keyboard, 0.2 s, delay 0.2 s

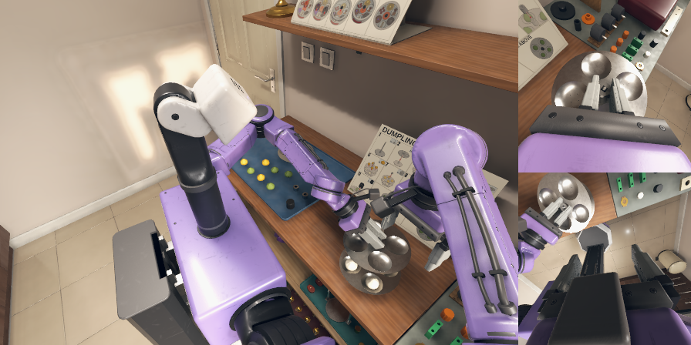R 239 465 303, 0 100 0, 43 0 -90, 94. L 266 674 447, 65 67 -36, -48 0 -88, 22. Base. Camera 863, -7 66 75, 99 10 0

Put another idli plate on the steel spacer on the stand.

L> f23 x22
